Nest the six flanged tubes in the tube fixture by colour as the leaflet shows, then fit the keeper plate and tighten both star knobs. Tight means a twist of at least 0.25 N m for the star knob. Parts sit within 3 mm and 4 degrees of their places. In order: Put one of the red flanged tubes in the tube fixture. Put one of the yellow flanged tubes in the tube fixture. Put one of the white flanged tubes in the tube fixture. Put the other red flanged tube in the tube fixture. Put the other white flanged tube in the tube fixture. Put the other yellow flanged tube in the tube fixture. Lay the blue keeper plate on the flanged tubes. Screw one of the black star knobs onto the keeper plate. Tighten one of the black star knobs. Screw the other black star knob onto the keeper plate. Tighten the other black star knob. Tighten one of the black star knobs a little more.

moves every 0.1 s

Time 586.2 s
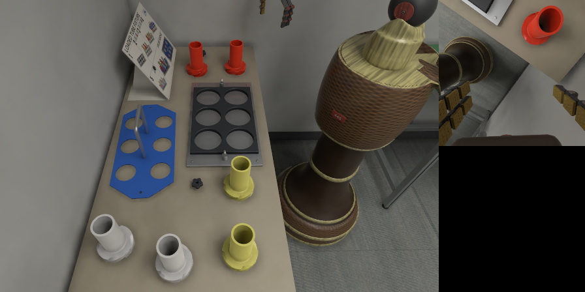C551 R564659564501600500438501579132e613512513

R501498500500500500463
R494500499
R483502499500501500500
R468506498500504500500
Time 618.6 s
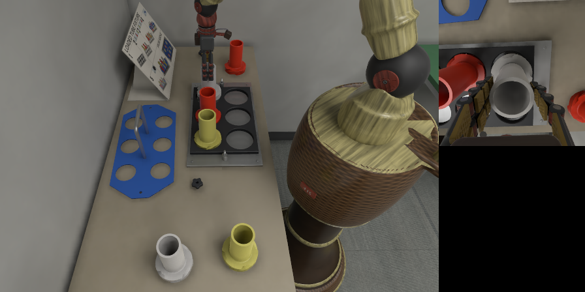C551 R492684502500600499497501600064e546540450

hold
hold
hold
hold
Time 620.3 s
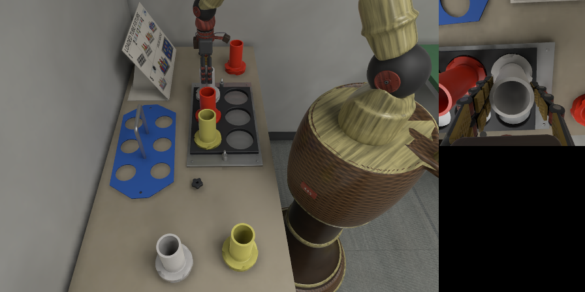C551 R491687501500600500497500600064e544543450

R500503500
R501502500
R502502499
R502503500500500500520
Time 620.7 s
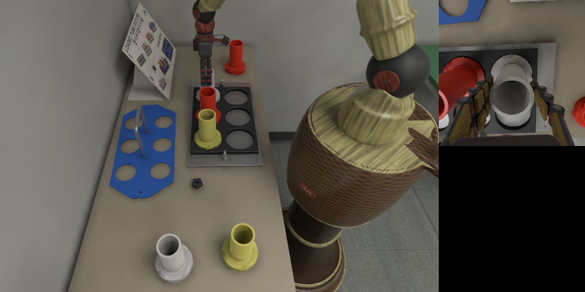C551 R490689501501600499497501600064e543544450

R502502500
R501501500
hold
hold
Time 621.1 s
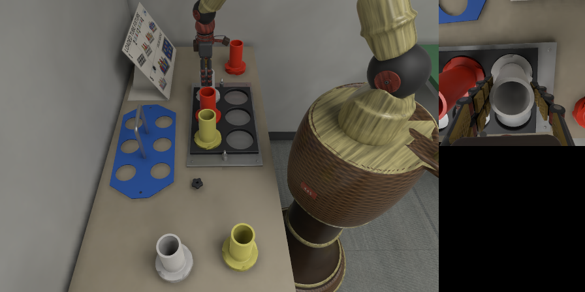C551 R490690501501600499497501600067e543545451

hold
hold
hold
hold
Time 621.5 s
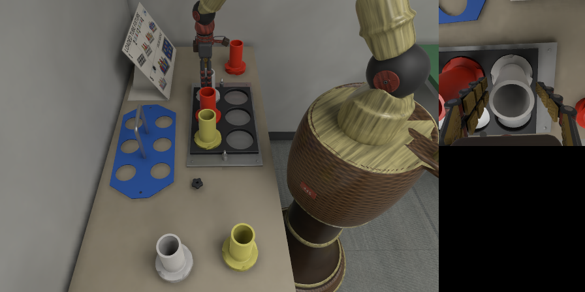C551 R490690501501600499497501600084e543545451

hold
hold
R501486499500500500511
R501473499
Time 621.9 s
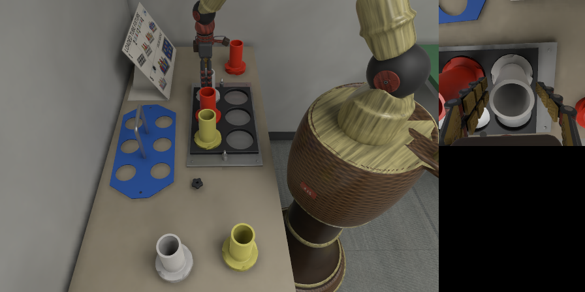C551 R490689501501600499497501600084e543544450

R501461500
R504461502
R509467513
R516478527500501500500
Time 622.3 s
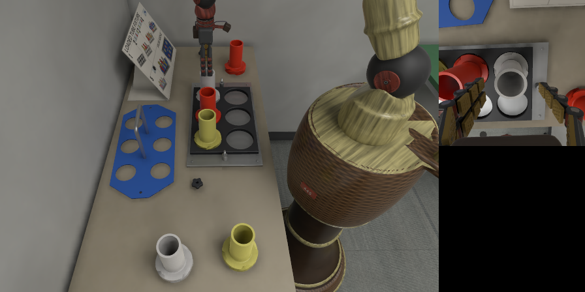C551 R491675503501600500497500600095e548536447

R522488541
R527496548
R529500550
R529502550
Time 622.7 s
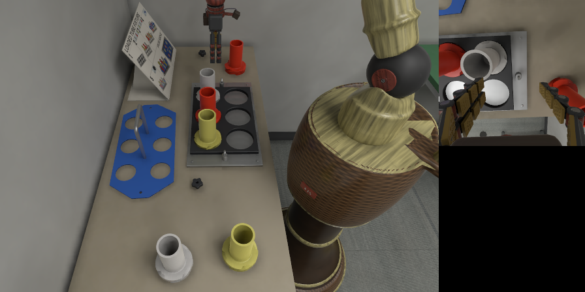C551 R501672521500600499498501600095e553538457

R529503549
R529504550
R529504550
R529505550
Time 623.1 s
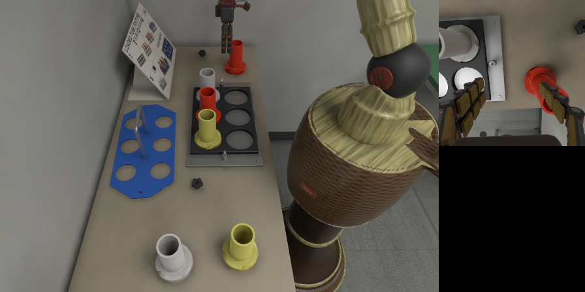C551 R512675542500600499498501600095e559546468

R528505548
R526505545
R520503535
R514501524
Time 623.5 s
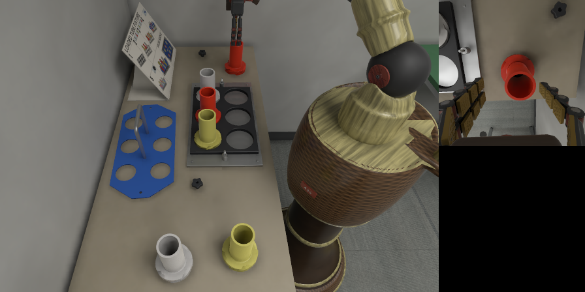C551 R522677559500600499498501600095e564556478

R507500511
hold
hold
hold
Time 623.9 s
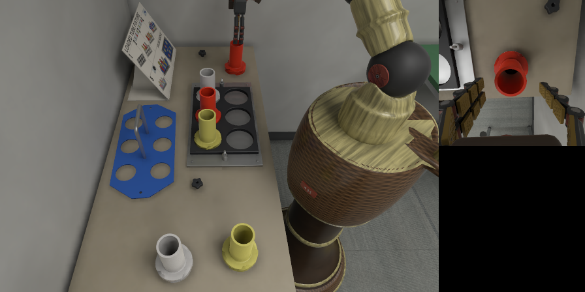C551 R525678564500600499498501600095e565558480

hold
hold
R499498498
hold
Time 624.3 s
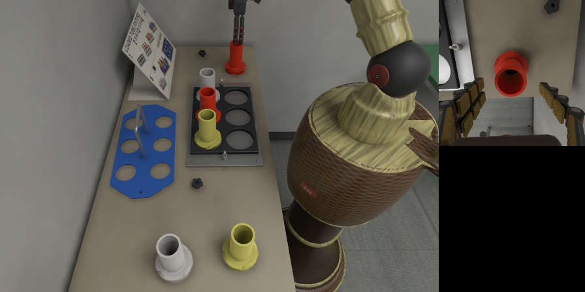C551 R524678564500600500498500600095e564558480

hold
hold
R499509498500500500489
R499520497
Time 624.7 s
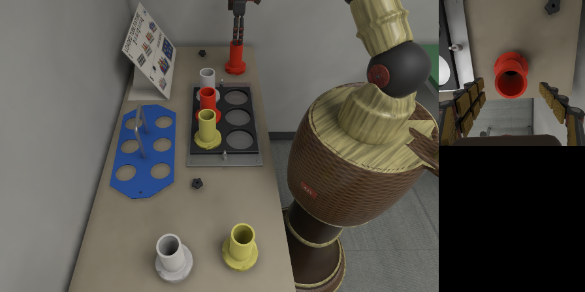C551 R524680564500600500498500600095e564559480

R499530497
R500529498
R500526498500500500463
R500520498
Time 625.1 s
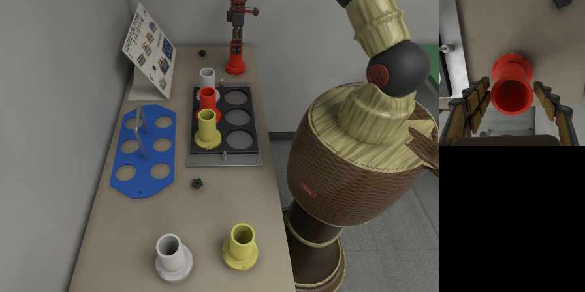C551 R524691563501600499498501600078e563567482

R500510498
R501502498
hold
hold
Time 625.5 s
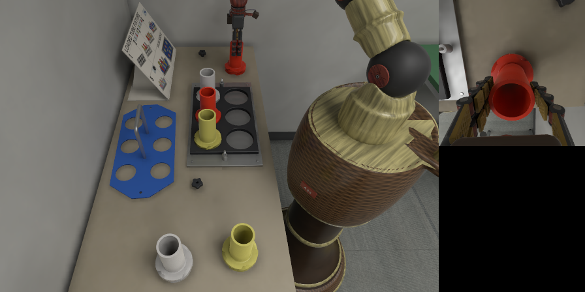C551 R524694563501600499498501600064e562569483

hold
R500488497
R501477493
R502468481
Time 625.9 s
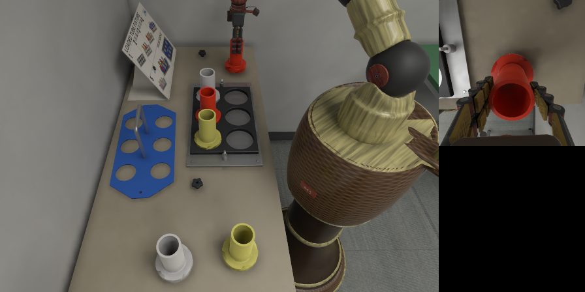C551 R524689562500600500498500600064e563565481

R505470464
R507475451
R507481445
R506487442
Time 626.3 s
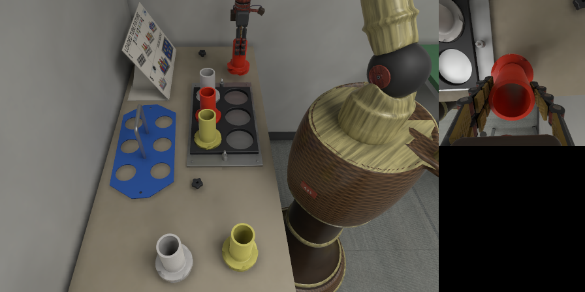C551 R527680542500600500498500600064e565546471

R505491442
R504492442499499500500
R504493441
R503493441
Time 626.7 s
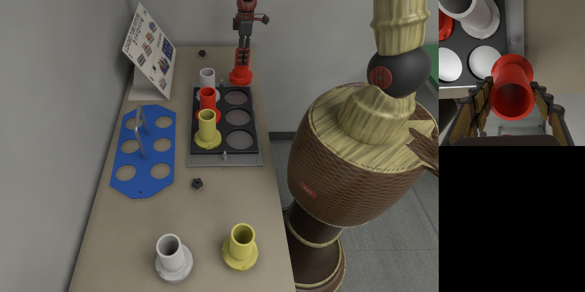C551 R528678518500600501497499600064e566533458

R503494441
R501495441
R501497441
R500497441
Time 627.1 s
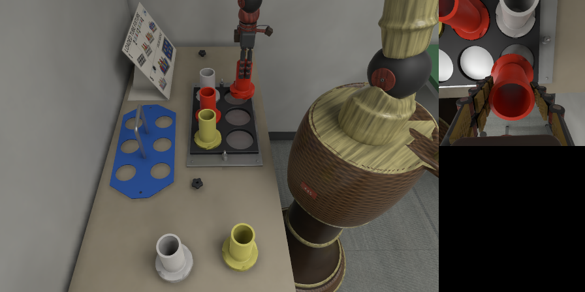C551 R529677497500600501498499600064e567524445

R499497442
R498497442
R498498442
R497499441
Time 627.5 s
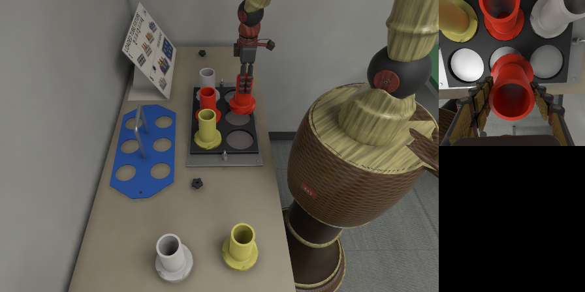C551 R528676470500600501498499600064e567518432

R496499441
R495501442
R494503444
R495508449
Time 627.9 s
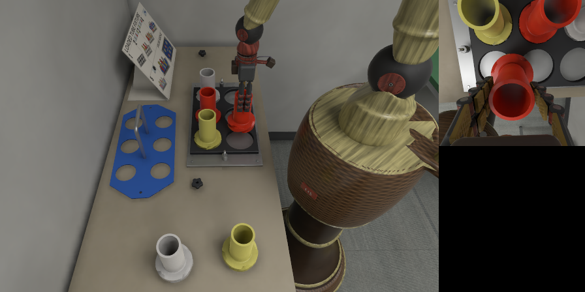C551 R525678447501600501497499600064e565515420

R495511458
R497514474
R499515489
R500510498
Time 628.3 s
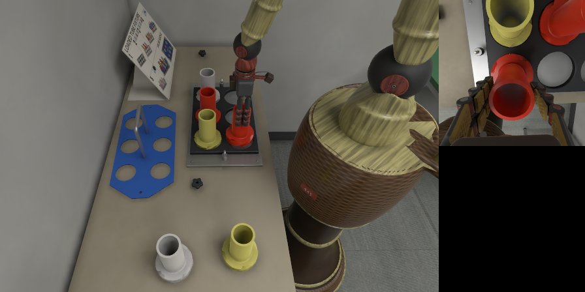C551 R524684437501600500497500600064e560518417

hold
hold
hold
hold
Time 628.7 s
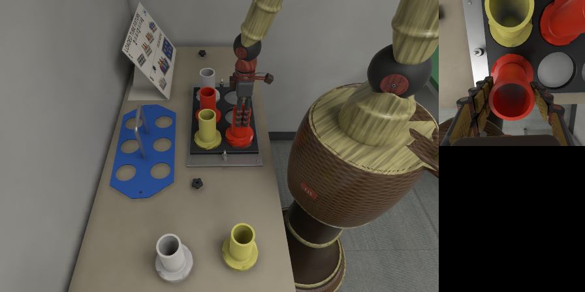C551 R524684437500600500497500600064e559519417

hold
R502498501
hold
hold
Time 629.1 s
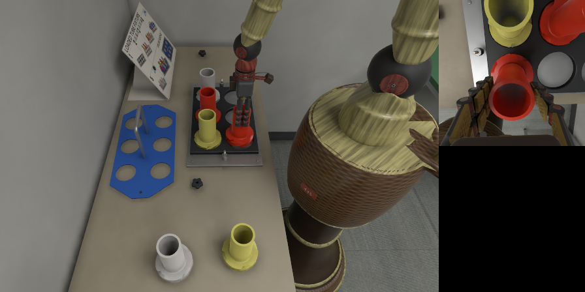C551 R524684438500600500497500600064e559519417

hold
R502499500
R502500500
R503501500
R503502500
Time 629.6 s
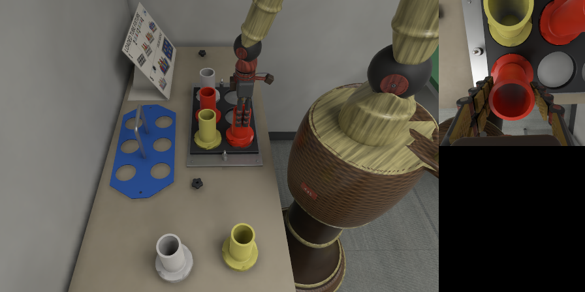C551 R524685438500600500497500600064e559519417

R502503500
R501504500
R501504500
R502503500
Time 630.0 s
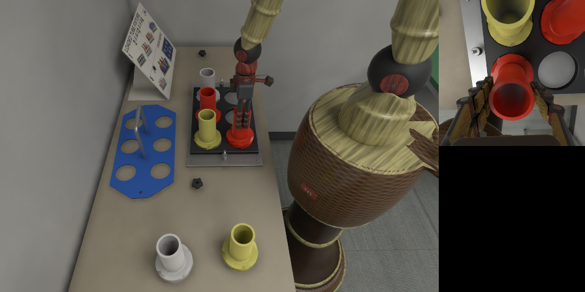C551 R524687438501600500497500600064e557521418

R502502500
R501503500
R501503500
R501503500
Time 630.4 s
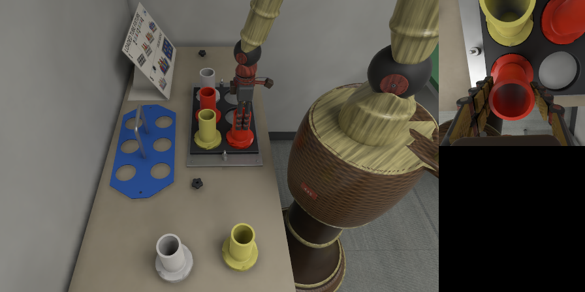C551 R524689438500600500497500600064e556522419

R501503499500500500520
R502502499
hold
hold
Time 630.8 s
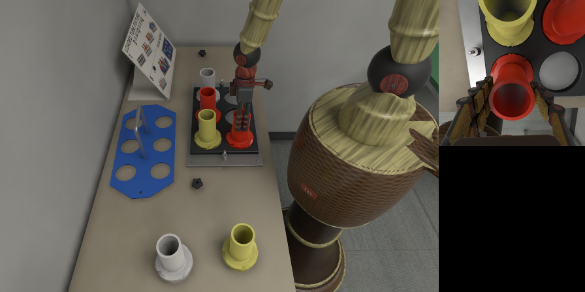C551 R524691438501600500497500600065e555523420

hold
R501499500
hold
hold
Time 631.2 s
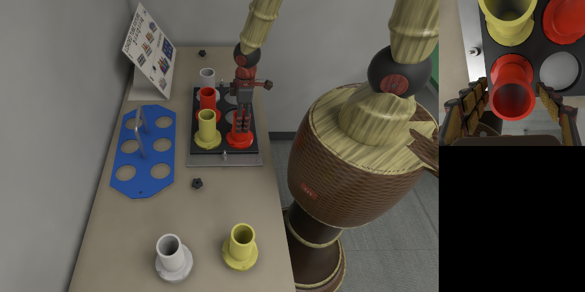C551 R524691438501600500497500600084e555523420

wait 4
R502498500
hold
hold
hold
R502486499500500501511
R502473499
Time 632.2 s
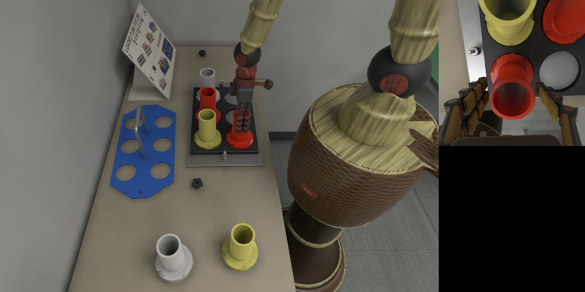C551 R525689438500600500497500600084e557522419

R501461499
R500460496
R494465485
R488474471500500499500
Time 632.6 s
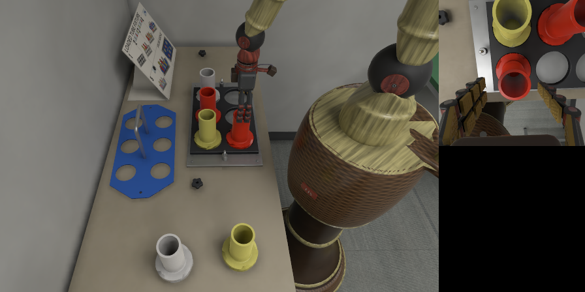C551 R524674435499600500497500600094e566512412

R482483458
R479489450
R478494447
R478497446
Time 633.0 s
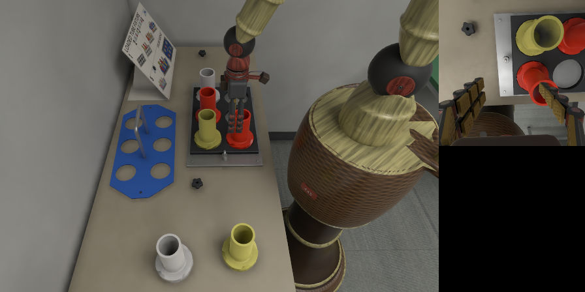C551 R515669417500600501497499600095e565509401

R478499446
R478500446
R478501446
R478503446
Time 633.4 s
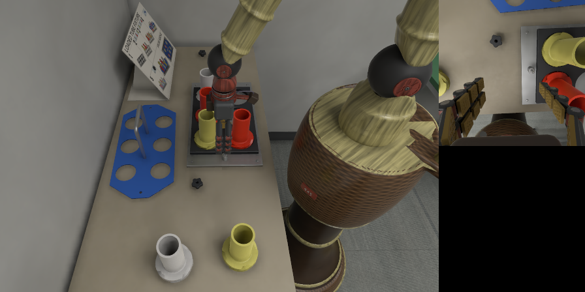C551 R506670395501600502498498600095e560511391

R477503446498500501500
R478504446
R479504446
R478503445
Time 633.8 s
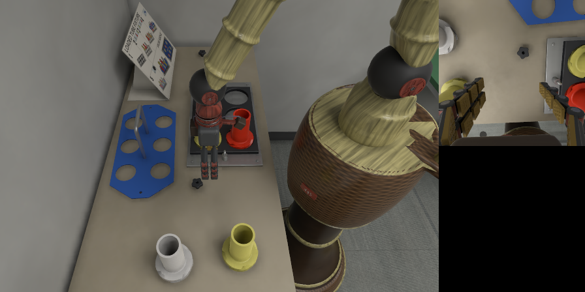C551 R497671376500600501498499600095e553515381

R478503445
R478504446
R478505446498500500500
R477504446
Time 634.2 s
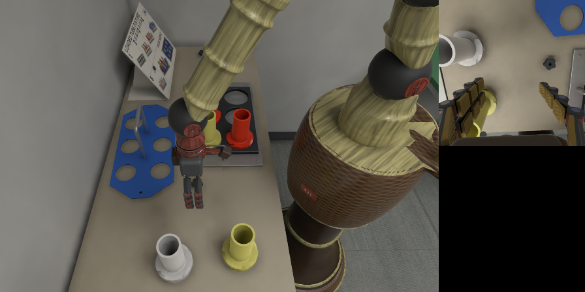C551 R486674351501600501498499600095e547520370

R477504447
R478504447
R479503448
R481503452
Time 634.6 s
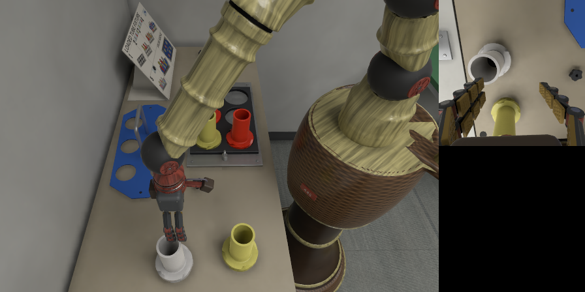C551 R478675333501600501498499600095e540527358

R484502462
R489502473
R495500487
hold
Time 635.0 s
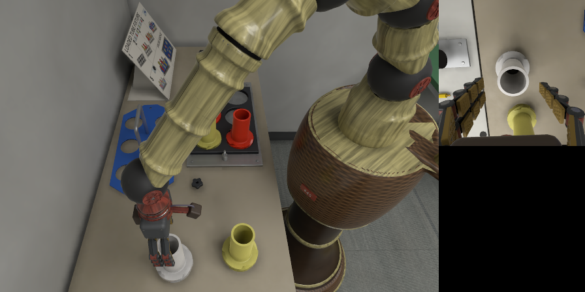C551 R471677318501600501498499600095e537532352

R501498501
hold
hold
hold
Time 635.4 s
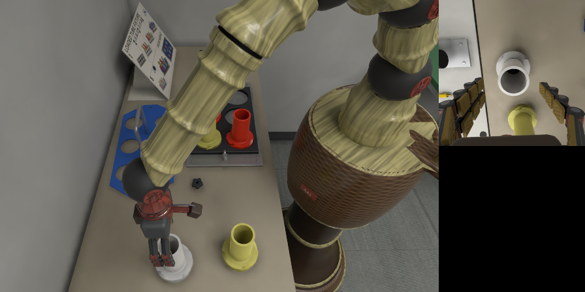C551 R472677318500600500498500600095e537532352

R499499501
R499499502
hold
hold
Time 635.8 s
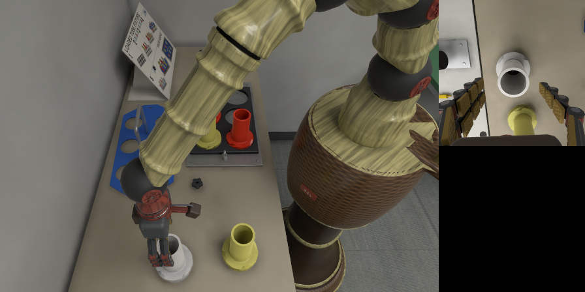C551 R471677318500600500498500600095e537532352

hold
R501510502500500500489
R501521504
R501530504
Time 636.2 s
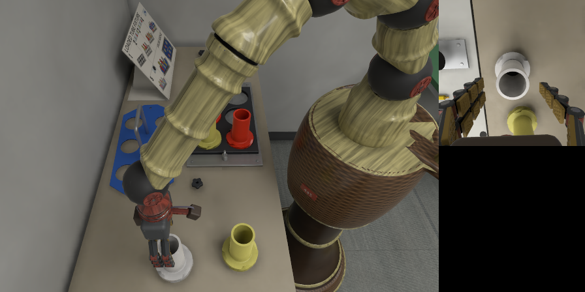C551 R471681319501600500498500600095e535535352

R500530502500501500500
R501528501500501500465
R501522501
R501511501
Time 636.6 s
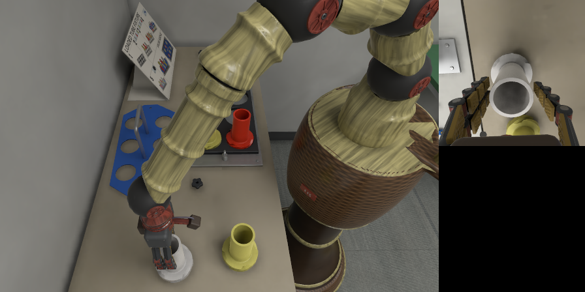C551 R471693319501600500499500600074e531542350

R502503501
hold
hold
hold
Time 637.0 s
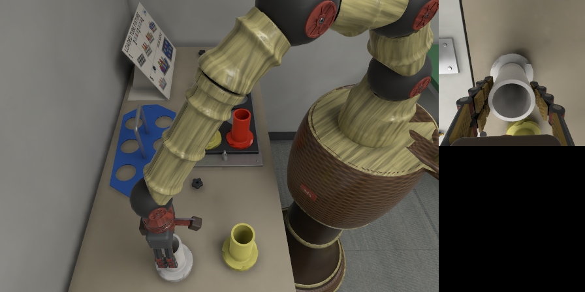C551 R471694319501600500499500600064e530543349

hold
R501497500
hold
hold
R501497501
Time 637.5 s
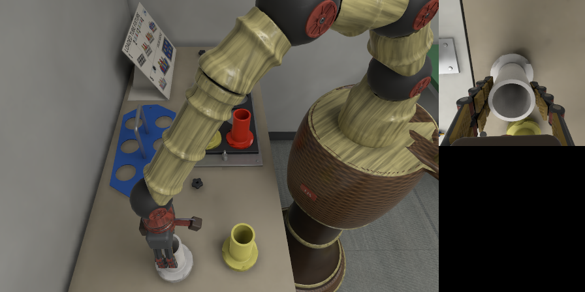C551 R471694319501600500499500600064e531543349

hold
hold
R501486501
R502473504
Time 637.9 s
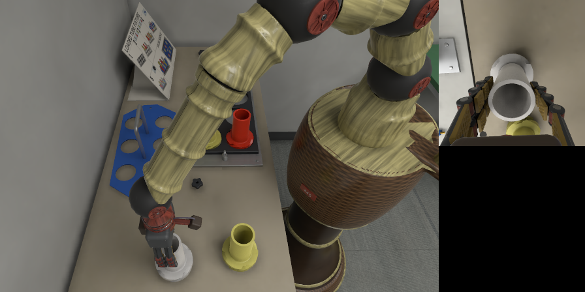C551 R471693319501600500499500600064e531542350

R506460514
R511456527
R514458538
R515465546
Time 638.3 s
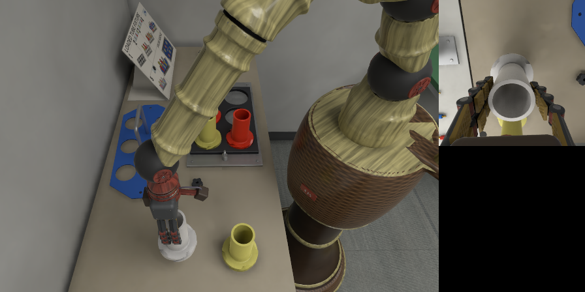C551 R476675330500600499499501600064e539528358

R517472549
R517475550
R518478551
R518479553
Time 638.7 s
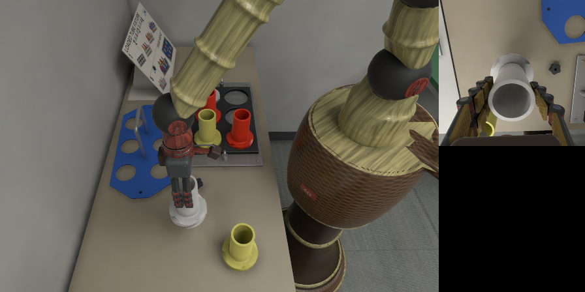C551 R482666351500600499499501600064e548518370

R519481554
R519482554
R519483554
R519484553
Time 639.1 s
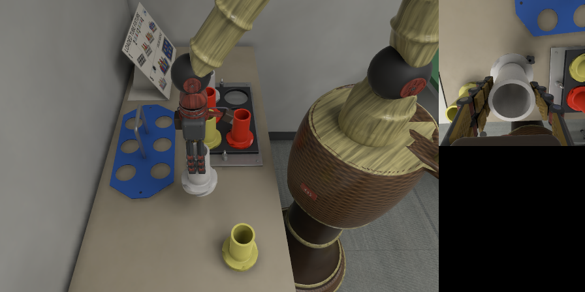C551 R490659373500600499499501600064e557511381

R519485554
R519486554502500500500
R519485554
R520486554
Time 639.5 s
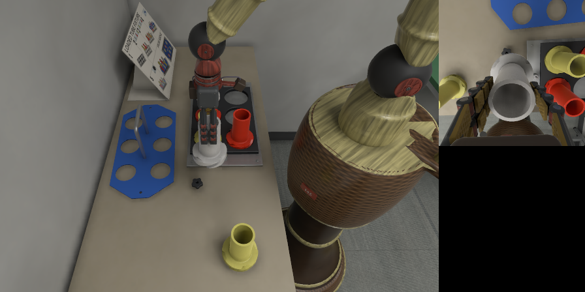C551 R497654394500600499498501600064e566506390

R520486554
R520487554
R520487555
R520487555
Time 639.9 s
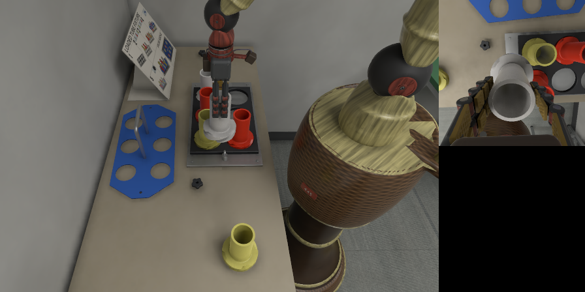C551 R505649417500600499498501600064e573503397

R519486554
R520486554
R520486554
R520487555
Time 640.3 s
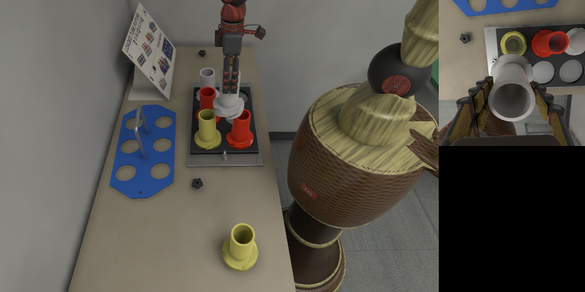C551 R513644438500600499498501600064e579501403

R520488555
R520492554
R519505551
R517520547
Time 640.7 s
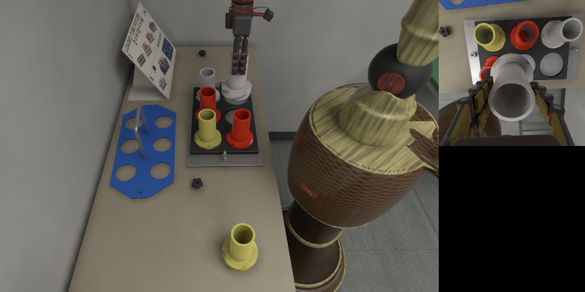C551 R520644460500600499498501600064e580502411

R513536537
R510547527
R507554517
R505554511501499500500
